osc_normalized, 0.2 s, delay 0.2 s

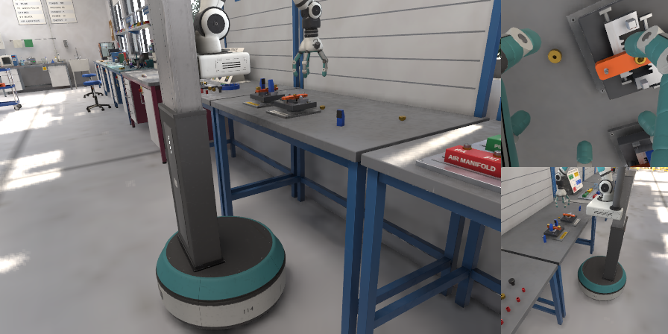R 502 -16 990, 0 0 -100, -28 96 0, 119, tips 0 -70 147, 64 -21 147, 39 54 147, -39 54 147, -64 -21 147. Base. Camera -394 -1323 1150, 37 86 -35, 91 -42 -6

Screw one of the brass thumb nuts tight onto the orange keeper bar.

[0.099, -0.021, -0.149, 0.000, 0.008, 0.116, -0.12, 0.000, 0.032, 0.000, -0.041, 0.012, 0.000, -0.026, -0.034, 0.000, 0.025, -0.039, 0.000, 0.041, 0.009, 0.000, 0.000, 0.000, 0.000]
